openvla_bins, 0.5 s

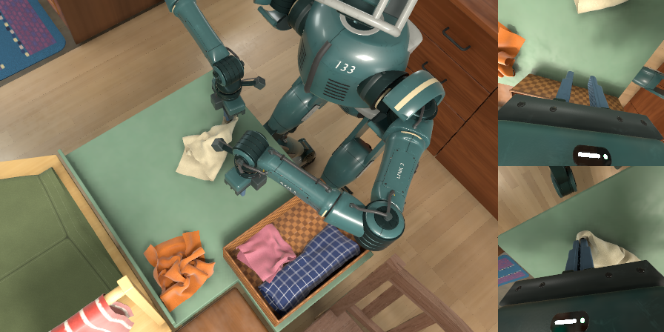R -58 -144 1358, -4 41 91, 45 82 -35, 2. L -4 50 1192, -4 41 91, 73 -61 30, 29. Base. Camera 1212, 4 -42 -91

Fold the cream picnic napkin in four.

128 131 135 127 128 126 32 128 128 128 128 128 128 67 128 128 128
